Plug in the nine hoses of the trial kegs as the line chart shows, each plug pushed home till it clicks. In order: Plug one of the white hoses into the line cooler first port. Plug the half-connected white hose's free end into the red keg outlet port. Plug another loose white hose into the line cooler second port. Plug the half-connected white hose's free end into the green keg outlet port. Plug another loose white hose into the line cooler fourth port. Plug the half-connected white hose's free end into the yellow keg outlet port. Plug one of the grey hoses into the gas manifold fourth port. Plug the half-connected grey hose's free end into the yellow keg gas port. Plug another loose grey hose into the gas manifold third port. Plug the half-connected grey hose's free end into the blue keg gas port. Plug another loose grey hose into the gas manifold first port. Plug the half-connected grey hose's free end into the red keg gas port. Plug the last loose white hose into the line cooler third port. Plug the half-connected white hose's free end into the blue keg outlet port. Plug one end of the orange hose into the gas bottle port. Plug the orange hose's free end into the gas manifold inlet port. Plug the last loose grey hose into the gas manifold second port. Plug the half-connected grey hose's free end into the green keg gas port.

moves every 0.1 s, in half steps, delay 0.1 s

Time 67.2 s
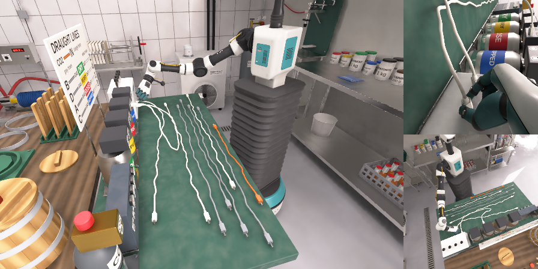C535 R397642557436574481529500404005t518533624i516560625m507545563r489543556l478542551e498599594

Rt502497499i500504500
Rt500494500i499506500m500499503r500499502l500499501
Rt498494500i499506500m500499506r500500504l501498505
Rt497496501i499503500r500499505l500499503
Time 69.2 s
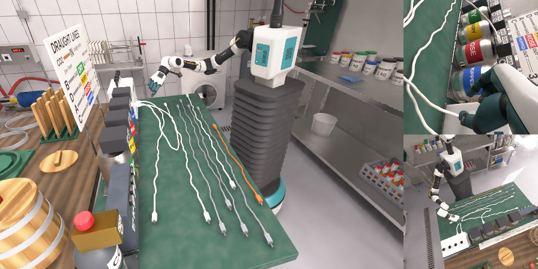C535 R426626548451586486495481402015t515526624i515568625m507543574r490540566l479539559e515605620

R554484457486528477500
R552484458484528478500
R552486460484528476500
R550486461484526478500
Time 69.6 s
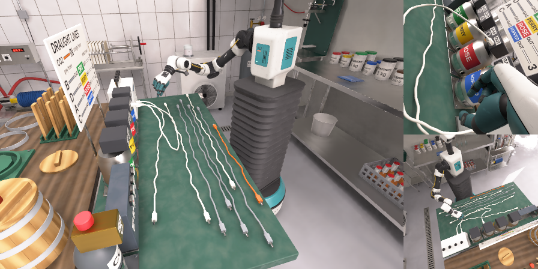C535 R437623540462591485473473408015t515526624i515568625m507543574r490540566l479539559e519611617

R548486461487526479500
R542488467488522481500
R531490478491514486500
R517494488496508493500
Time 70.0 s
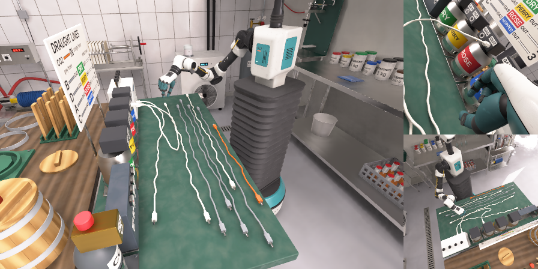C535 R447621532474595481452470417015t515526624i515568625m507543574r490540566l479539559e523619609

R506496494
R503496497
hold
hold
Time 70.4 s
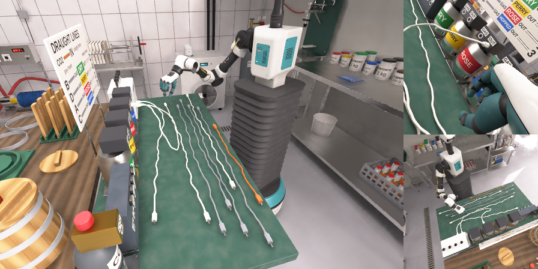C535 R449621531476595480448470420015t515526624i515568625m507543574r490540566l479539559e524620607

B501502500
B503507500
B506516500
B510524500
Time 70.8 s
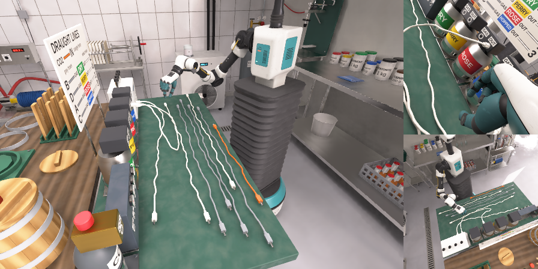C535 R450621529476595480448470420015t515526624i515568625m507543574r490540566l479539559e525620606

B514533500
B517540501
B520547501
B522552501
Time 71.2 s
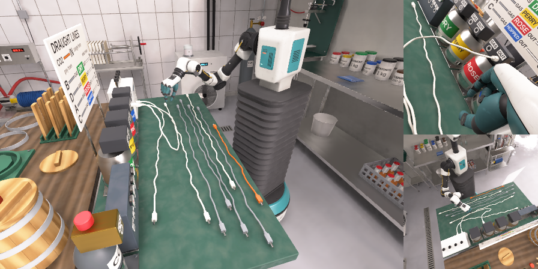C535 R454621513476595480449470420015t515526624i515568625m507543574r490540566l479539559e528621591

B524557500
B526561501
B527565501
B528566501
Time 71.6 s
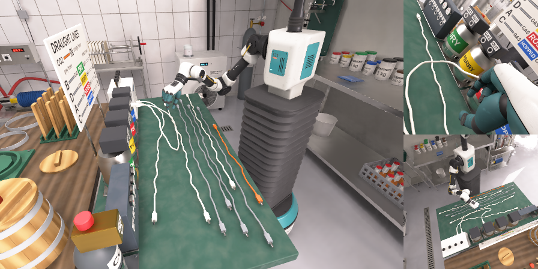C535 R460621487476595480449470419015t515526624i515568625m507543574r490540566l479539559e533621566

B528567500
B528566501
B527564501
B526562501
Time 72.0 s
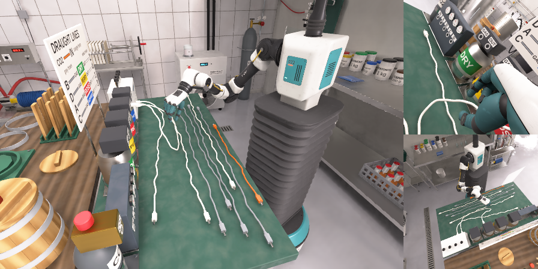C535 R466621457476595480449470419015t515526624i515568625m507543574r490540566l479539559e540620537

B524557500
B522553500
B520548501
B517541501
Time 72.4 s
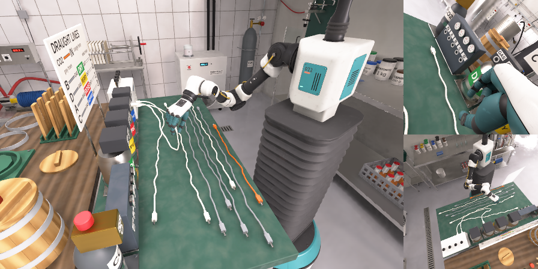C535 R472621431476595480449470419015t515526624i515568625m507543574r490540566l479539559e546620511

B515534500
B511526500
B508518500
B504509500
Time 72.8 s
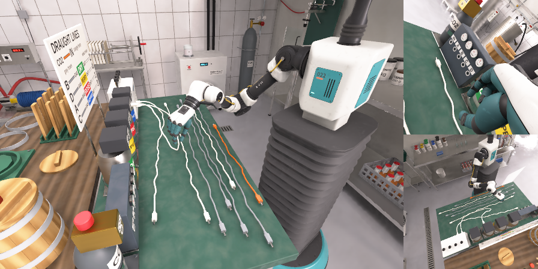C535 R476621417476595480449470419015t515526624i515568625m507543574r490540566l479539559e550620496

hold
hold
hold
hold
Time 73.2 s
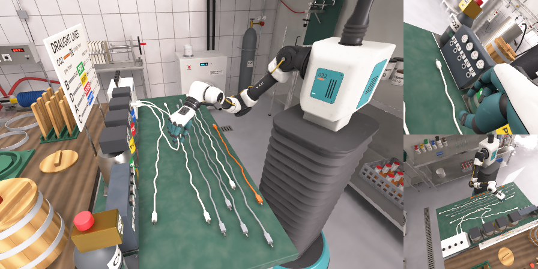C535 R476621416476595480449470419015t515526624i515568625m507543574r490540566l479539559e550620494

hold
hold
hold
hold
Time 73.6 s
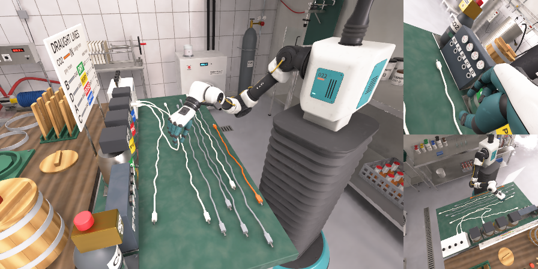C535 R476621416476595480449470419015t515526624i515568625m507543574r490540566l479539559e550621493

R499500492499504496500
R494504481496508493500
R488512464492514488500
R483518453489520485500
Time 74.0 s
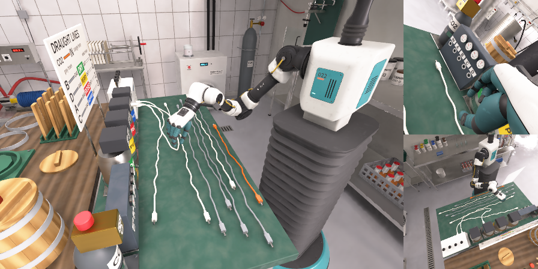C535 R475622414479595479445470422015t515526624i515568625m507543574r490540566l479539559e550622489

R480522444487526479500
R477524442487526479500
R478524440484526478500
R479524442484528478500
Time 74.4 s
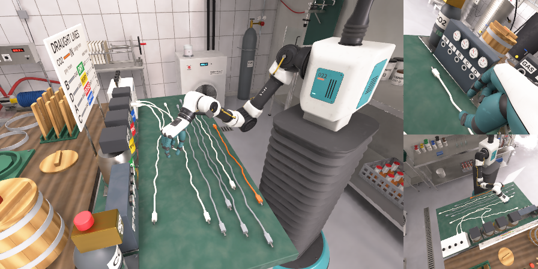C535 R471627402489595472428473436015t515526624i515568625m507543574r490540566l479539559e552627469

R480524444486528477500
R480524444487526479500
R477522442487526479500
R478522444485528480500
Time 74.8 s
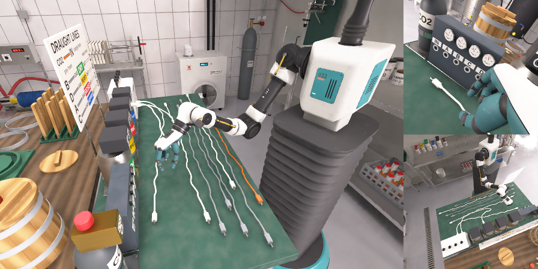C535 R466633389499593464414481454015t515526624i515568625m507543574r490540566l479539559e553627453

R480524444485528480500
R482526443485528480500
R480522445487526479500
R481520449488524481500
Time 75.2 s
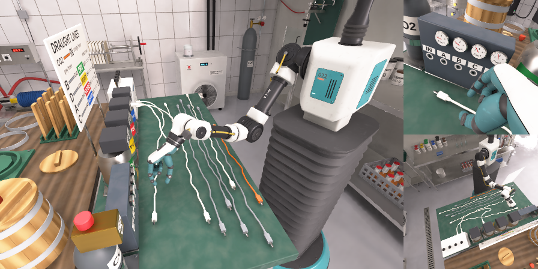C535 R462639377505588454404492473015t515526624i515568625m507543574r490540566l479539559e552623441

R488514462491518486500
R495508477493512492500
R499500490
R501498497
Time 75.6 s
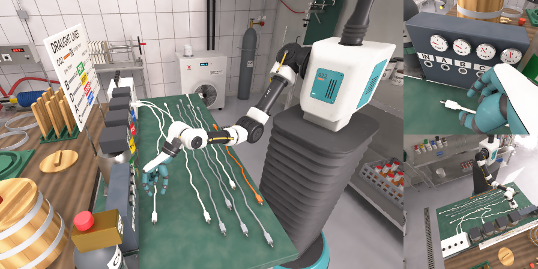C535 R459642370508585447401500485015t515526624i515568625m507543574r490540566l479539559e550619434

hold
hold
R501506491
R498518482
R495534470502498499500
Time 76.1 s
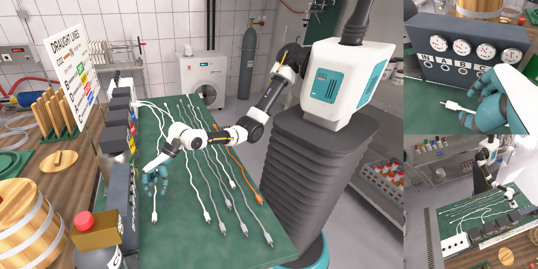C535 R459643369508585447401500485015t515526624i515568625m507543574r490540566l479539559e550619433

R493544465
R493546466501498502500
R496544474
R499536484
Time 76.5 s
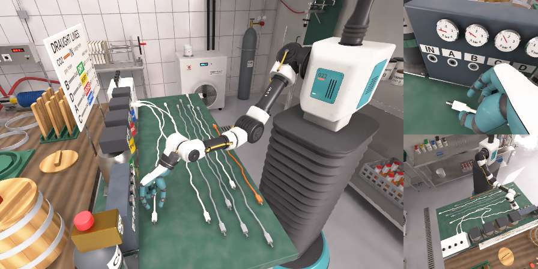C535 R457652363509585448401500483015t515526624i515568625m507543574r490540566l479539559e548615429

R501530491500500500500
R501518497
R502510499
hold
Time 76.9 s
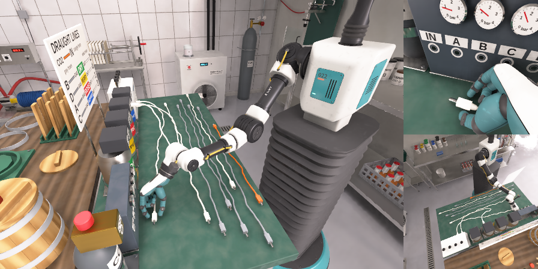C535 R456659360509585448401500483015t515526624i515568625m507543574r490540566l479539559e547614427

hold
Rt500503500i500496500
hold
Rt500503500i500496500
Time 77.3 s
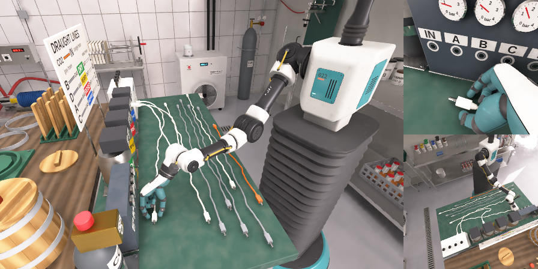C535 R456659360509585448401500483013t515527624i515566625m507543574r490540566l479539559e547614427

Rt500503500i500496500
Rt500503500i500496500
Rt499503500i500496500
Rt499503500i500495500
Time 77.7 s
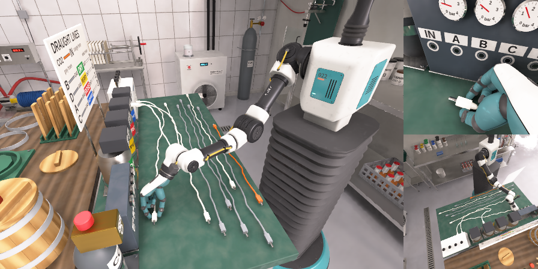C535 R456660360509585448401500483008t516530624i515562625m507543574r490540566l479539559e547614427

Rt500504499i501495498
Rt501515495i503484494m500500498r500500498l500500498
Rt503526489i505475488m500500497r500500497l501500497
Rm500500497
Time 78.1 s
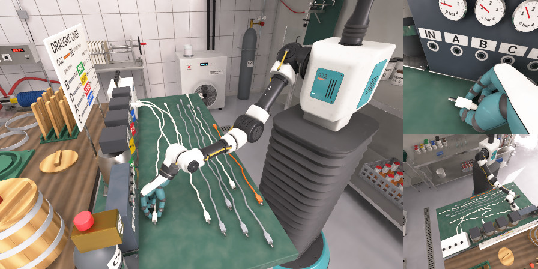C535 R456660360509585448401500483005t516532624i516560625m507543573r490541565l478539558e547614427

Rt502517495i503484494m500500497r500500497l501501497
Rt501513496i502487495m500500497r500500497
Rm500500497l500500498
Rm500500497r500500497l500500498
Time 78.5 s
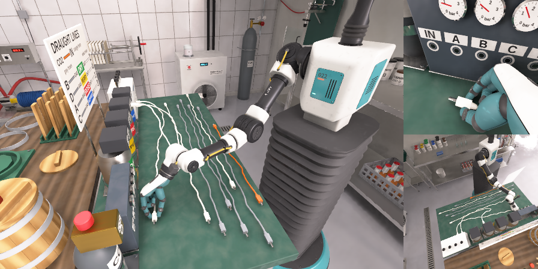C535 R456660360509585448401500483005t516532624i516560625m507544569r490540561l479540555e547614427

hold
R507488502m500500497r500501497l500501498
R511476503
R516460505500502500500m500500497r499501498l500501498
R520446510500504500500
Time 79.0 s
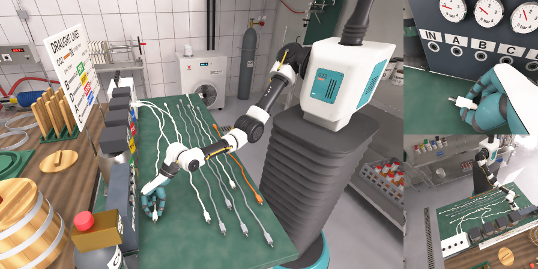C535 R457658361509585448401500483005t516532624i516560625m507544565r491541557l479541552e548615428

R519440521500512500500
R516440529500518500500t502517495i503483494m499501499r500502499
R510446537500526500500t502520493i504480492
R504450545500532500500t502524491i504477490
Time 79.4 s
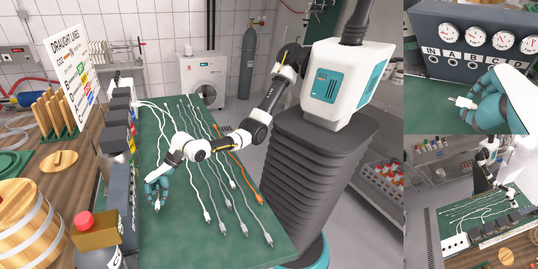C535 R460647365505585447400500491005t516532624i516560625m507544563r490542556l478541551e553619429

R501452548500536500500t503527489i504474488
R500452551500538500500t504529487i502471485
R500450551500540500500t507530486i502469484
R500452551500540500500
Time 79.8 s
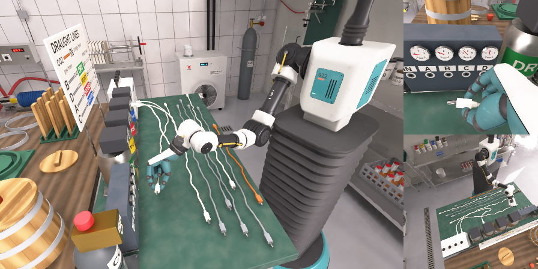C535 R460637375491585448401500516004t513533623i518560625m506545563r490543556l478541551e557622430

R500452551500540500500i505470484
R500452551502540499500
R500450551502540499500
R499452549500540500500
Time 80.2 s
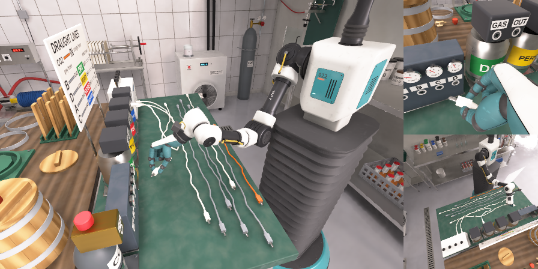C535 R459628386477585452410500544004t516533623i516560625m506545563r490543556l478541551e558622430

R499452549500540500500
R499450549502540499500
R498450551502540499500
R497452549500538500500
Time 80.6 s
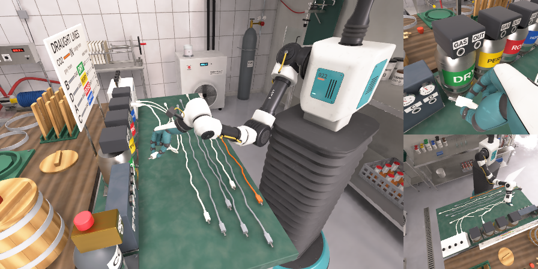C535 R457618397464585461426500568004t516533623i516560625m506545563r490543556l478541551e556619428

R499452549500538500500
R499452549502540499500
R496456547502540499500t504527488i505472486
R495458544500536500500t504528487i505471485
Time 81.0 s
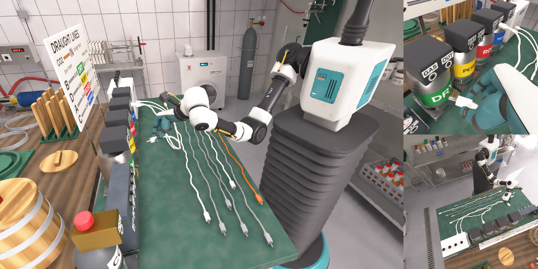C535 R456609408455585472448500586004t516533623i516560625m506545563r490543556l478541551e550615427

R491472537500530500500t504527488i505472487l500501500
R486486530500526500500t503520493i503480492m500501499l500501499
R480506517502520499500t503512496i502487495r500501499
R477516507502512499500
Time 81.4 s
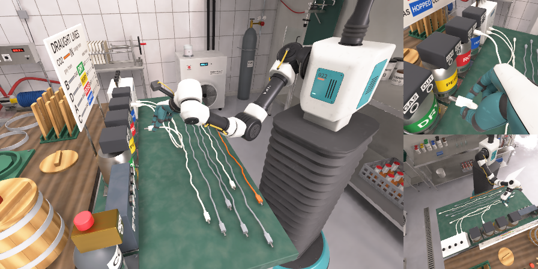C535 R453604416450585483469501595005t516533623i516560625m506545563r490543556l478542551e544611427

R482518502500506500500
R489514499t501513496l500500501
R497506499
hold
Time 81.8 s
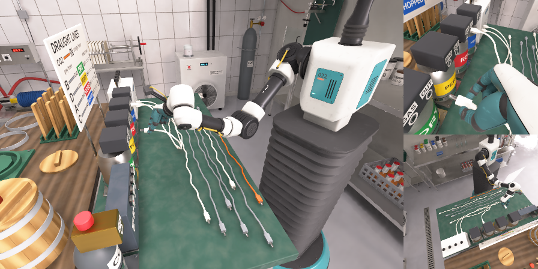C535 R449608417449585487475501597006t518532624i516560625m506546562r490544555l478542550e542609428

hold
hold
hold
R494500496501500497500
R485502492504502492500
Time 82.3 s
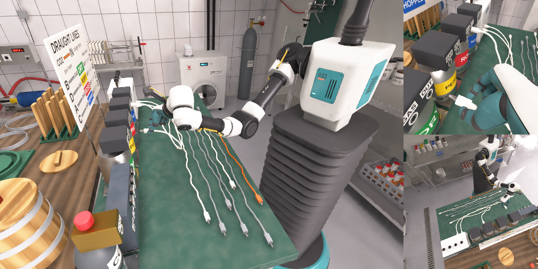C535 R449608417449585486475501597006t518532624i516560625m506546562r490544555l478542551e542609428

R474504490505504488500
R467506490505504484500
R469504489503502489500t500513496m500500501r500499501
R474500492502500493500t500515495i502485495
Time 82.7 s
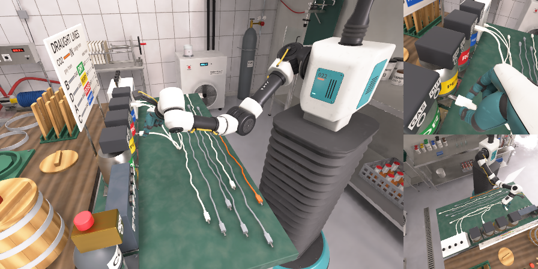C535 R444610415456589490477499597006t518532624i516560625m506546562r490544555l478542551e536602426

R479498494t500514496i502486496
R484496497
R489496497i502486495
R493496498t501513496
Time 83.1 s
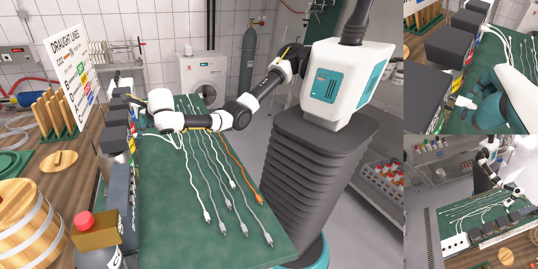C535 R438611414459591491477499597006t517532624i516560625m506545563r490543556l478542551e533596425

R497494499
hold
Rt501517494i502483493
Rt502520492i503479491
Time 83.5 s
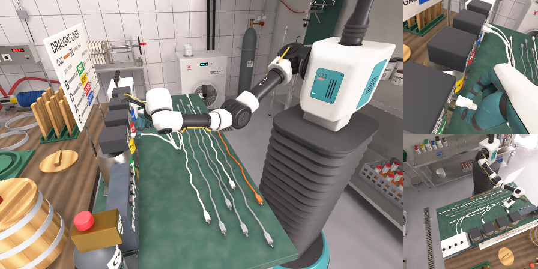C535 R437611414459591491477499597006t516532624i516560625m506545563r490543556l478542551e532595425

R499498498t503525489i505474488
R496496499500504500500t502522491i504477490
R491496499500506500500t503525490i505474488
R488494495499508503500t503528488i504470485
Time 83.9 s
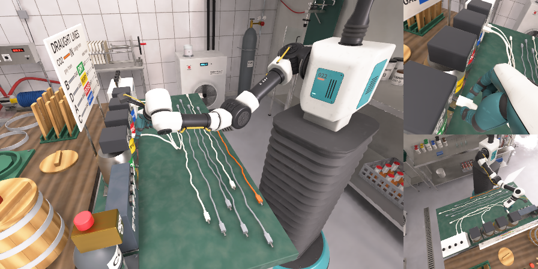C535 R437611414459591491478499598005t516533623i518560625m506546563r490543556l478542551e531594424

R487494492499508503500t504531486i501467482
R485496492500506500500i505468483
R485496492500506500500t508531486
R482496491499506503500
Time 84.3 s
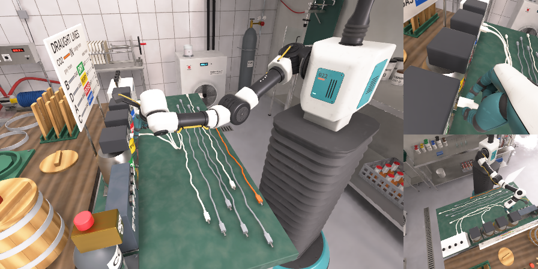C535 R435611414458591494484499599004t513534623i516560625m506546563r490543556l478542551e529589423

R482496491499504503500
hold
R487496494499500503500t507530486
hold
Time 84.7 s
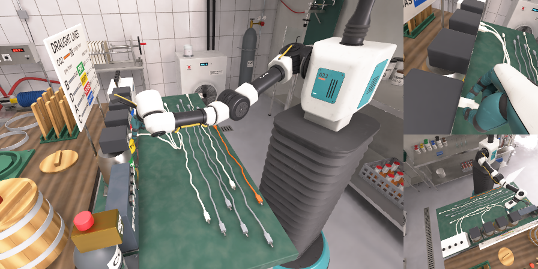C535 R433610413458591495488499599004t511534623i516560625m506546563r490543556l478542551e528584422

hold
hold
hold
R496498499501488502500
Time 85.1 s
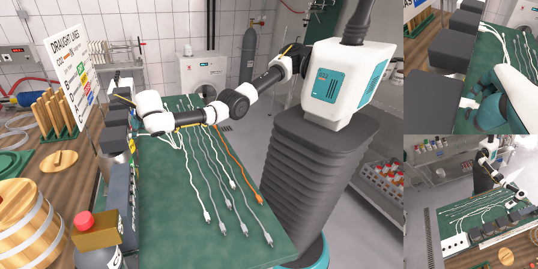C535 R433610413458591496488499599004t510535622i516561625m506546563r490543556l478542551e527584422

R503498501501480502500t507523491i505474488
R503498501500482500500t502508497i502491497
R500498500500492500500t498499500i500501500
Rt498498500i500503500
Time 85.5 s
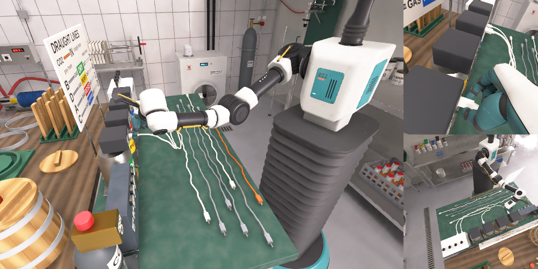C535 R433610413459591491479500598006t512533623i516561625m506546563r490543556l478542551e529590423

Rt498496500i499505500
Rt502494500i499506500m500498504r500498504l501498502
Rt504494501i500504500m500499504r500499504l501497504
Rt504497501m500500505r500498507l500499504
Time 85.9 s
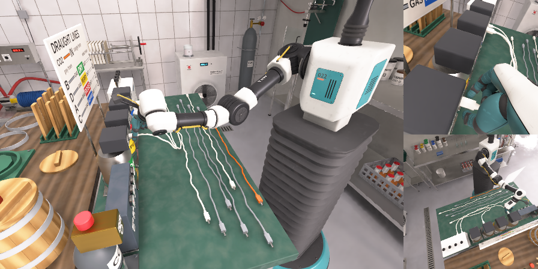C535 R433611413459591491479499598013t511528623i515567625m506544565r490542558l478541552e529590424

R506494500t503499501m500500503l500499502
R509490501m500498505r500500503l500500502
R513482502m500498505r500500502
R525466505r500500502l501500502
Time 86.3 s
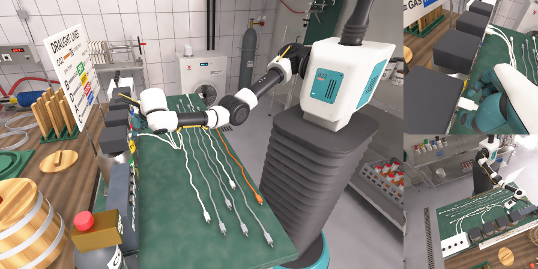C535 R434610413459591492478499598015t515526624i515568625m506543570r490541564l478540556e530591424

R539452509
R552448512502498499500m500501501r500500501l500500502
R559454519503494497500m500501501l500500502
R552470523511486494500m500501501
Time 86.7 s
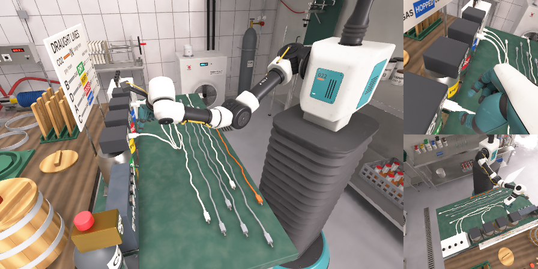C535 R442601416459591492477499597015t515526624i516568625m506543573r490540565l478540558e532595424

R538486528518478490500m500501501
R531498530523474486500
R526500534523472486500
R526502534524472488500
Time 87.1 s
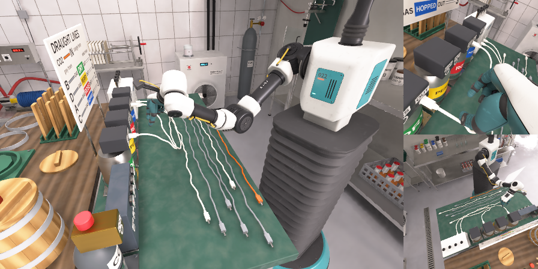C535 R450599422467594497462489592015t515526624i516568625m506544574r490541566l479540559e535602427

R525502532525472488500
R526504529525470488500
R526508527523470486500
R524512528523472486500
